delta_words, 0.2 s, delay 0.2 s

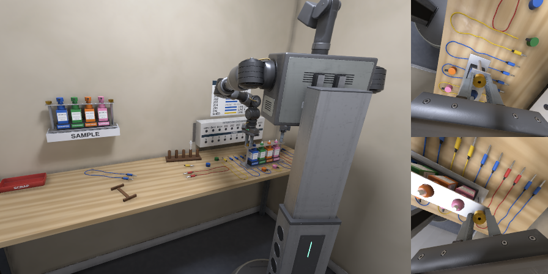R 580 514 1511, 0 100 0, 39 0 92, 27. L 314 514 1372, -1 100 0, -56 0 83, 26. Base. Camera 1477, 2 33 94, 100 -5 0

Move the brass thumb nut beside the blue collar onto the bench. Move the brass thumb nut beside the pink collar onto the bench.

R right 1 up 3 ccw 45 close 27 L right 2 up 2 away 1 ccw 45 close 26 B500500500
